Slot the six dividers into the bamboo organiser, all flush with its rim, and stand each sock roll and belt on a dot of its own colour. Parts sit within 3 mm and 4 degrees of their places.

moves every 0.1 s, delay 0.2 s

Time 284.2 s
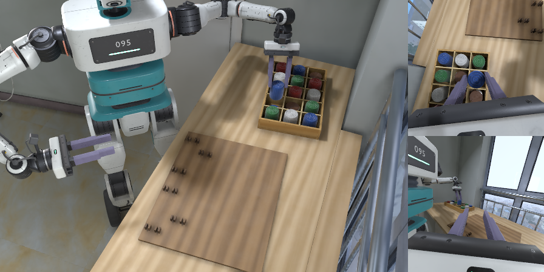C547 R431723453594500533533500406044e313696476 L575754556498592462400500505053e520707628

hold
L500508500
L500517500
L500523500e497499502
L500526500e497494504
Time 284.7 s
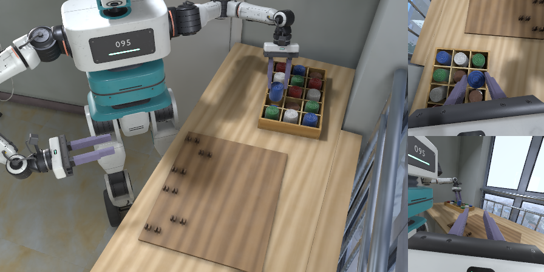C547 R431723453594500533533500406044e313696476 L575757556498593463400500505053e519708628

L500524501e500491503
L500520500e502488503
L500514500e502488503
L500509500e501492502
L500505500e501495501
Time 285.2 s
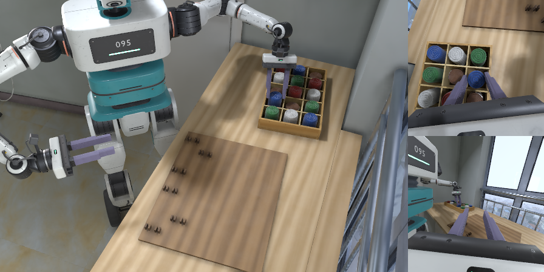C547 R431723453594500533533500406044e313696476 L575770556498593463400500505053e518704630

Le500500500
hold
hold
L500499500500500500515
hold
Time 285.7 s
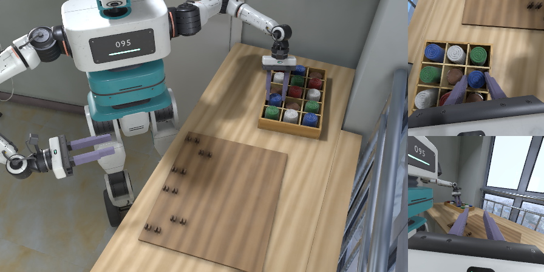C547 R431723453594500533533500406044e313696476 L575772556498593462400500505053e519702630

hold
hold
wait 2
L500490500500500500523e502489502
L499478499e503478504
L496469492501502500500
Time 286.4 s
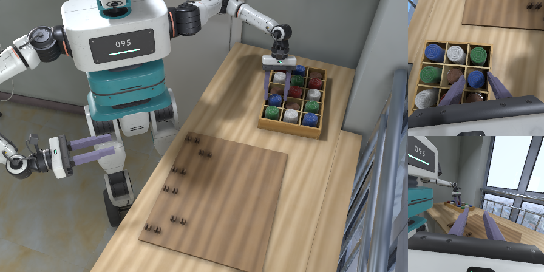C547 R431723453594500533533500406044e313696476 L575771556498593462400500505068e519702630

L493464482502504500500
L489467471504505500500
L486474462506507500500e531489484
L483480458506508500500e537492476
L481484457506509499500e537491473
